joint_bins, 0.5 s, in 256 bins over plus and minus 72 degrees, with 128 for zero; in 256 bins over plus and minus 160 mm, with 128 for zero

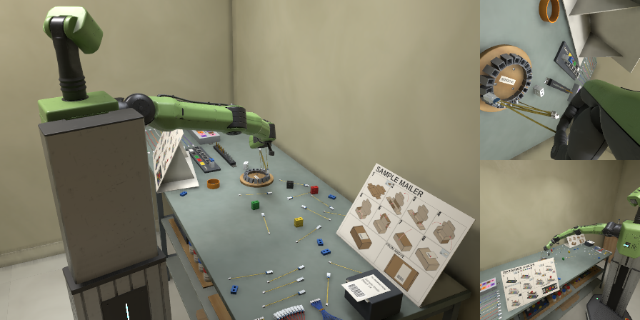R joints -30 77 41 29 2, 321 -827 182, 37 -81 -45, 80 53 -28, 0, tips 17 38 106, 19 51 108, 6 43 70, -10 40 63. Torso joints 779. Base. Camera -1143 223 913, 78 -48 -41, -53 -85 -1

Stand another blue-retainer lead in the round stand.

139 119 140 101 104 0 128 128 128 128 128 128 128 128 128 128 128 128 128 128 128 128
